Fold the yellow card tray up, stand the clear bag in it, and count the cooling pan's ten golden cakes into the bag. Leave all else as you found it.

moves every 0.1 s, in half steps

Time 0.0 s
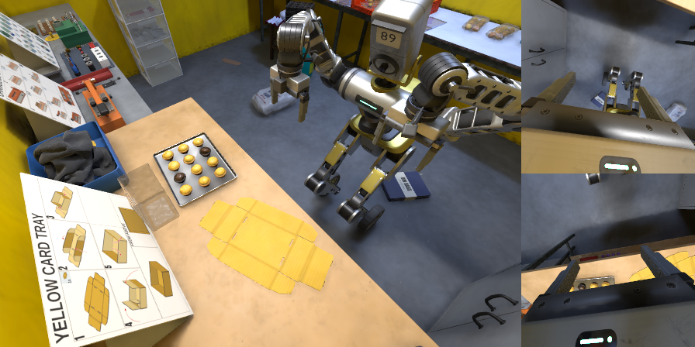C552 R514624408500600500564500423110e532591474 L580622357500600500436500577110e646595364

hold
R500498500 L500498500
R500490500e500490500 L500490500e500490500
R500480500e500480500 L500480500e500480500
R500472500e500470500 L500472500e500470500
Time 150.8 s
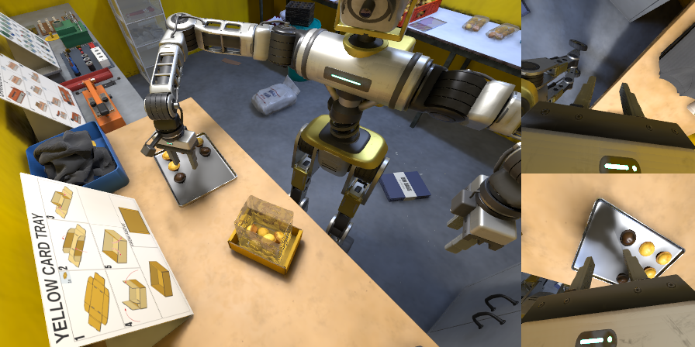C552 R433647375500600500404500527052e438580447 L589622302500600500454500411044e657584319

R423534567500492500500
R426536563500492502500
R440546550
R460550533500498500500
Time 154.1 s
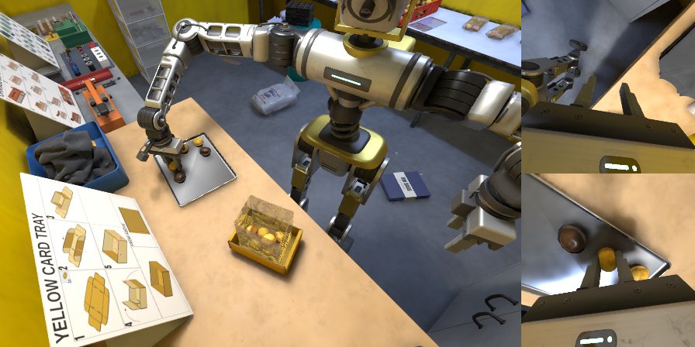C552 R415670391500600500402500522027e439586453 L589622302500600500454500411044e657584319

R500466500500500500509
R502438498
R513416491
R521412481
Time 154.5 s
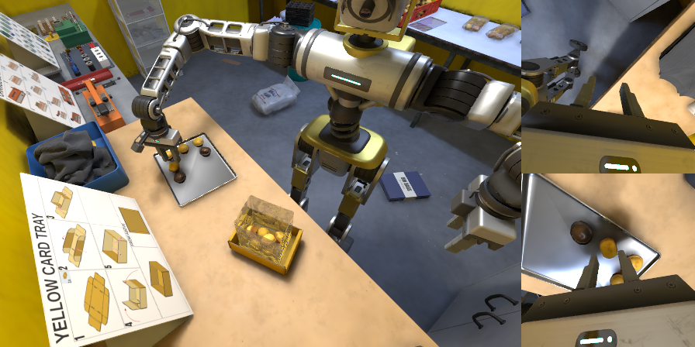C552 R417657390500600500402500522036e440584456 L589622302500600500454500411044e657584319

R515444487
R506482496
hold
hold
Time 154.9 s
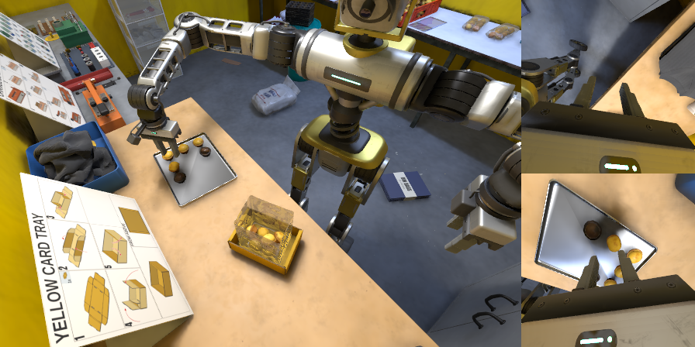C552 R419650389500600500402500522036e440583456 L589622302500600500454501411044e657584319

hold
hold
hold
hold
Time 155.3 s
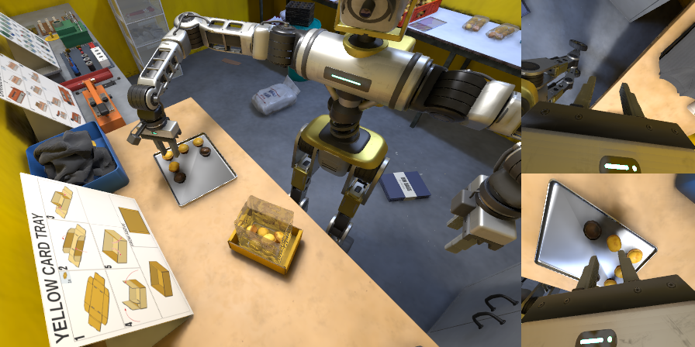C552 R419650389500600500402500522036e440583456 L589622302500600500454500411044e657584319

hold
hold
hold
hold
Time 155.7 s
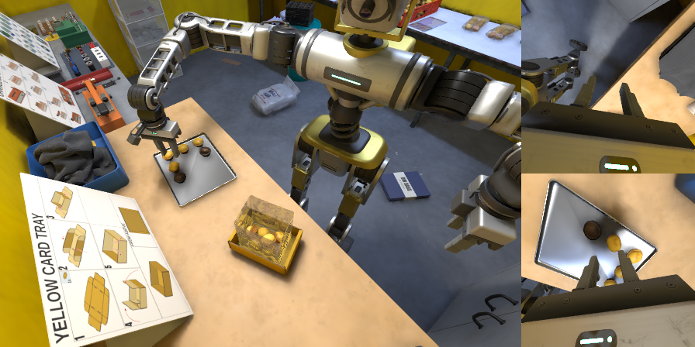C552 R419650389500600500402500522036e440583456 L589622302500600500454500411044e657584319

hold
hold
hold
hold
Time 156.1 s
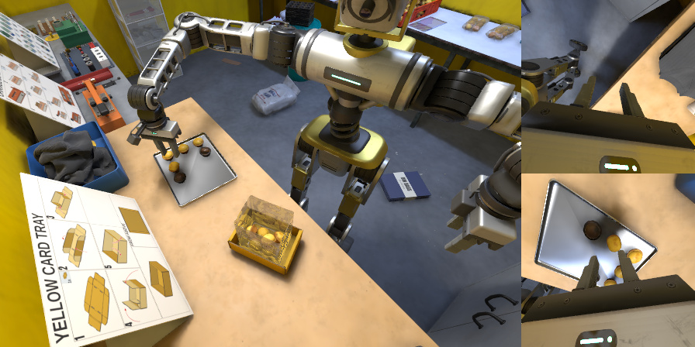C552 R419650388500600500402500522036e440583456 L589622302500600500454500411044e657584319

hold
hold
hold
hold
